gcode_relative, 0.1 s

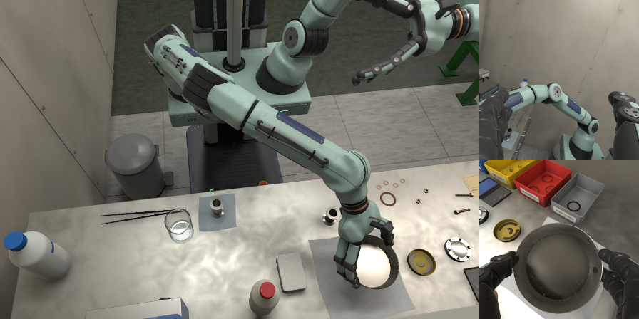R 772 236 1005, 51 31 -81, 52 -85 0, 124, tips 0 -76 176, 15 73 178, -15 68 178. L 420 187 1413, -6 -100 -7, -91 2 42, 152, tips 0 92 177, 15 -91 178, -15 -91 178. Camera 955 -142 1876, -51 9 -86, 14 99 2

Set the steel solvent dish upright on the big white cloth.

T1 G91 G1 X1.1 Y1.0 Z-13.0 A0.1 B-0.3 C0.2 S109.3
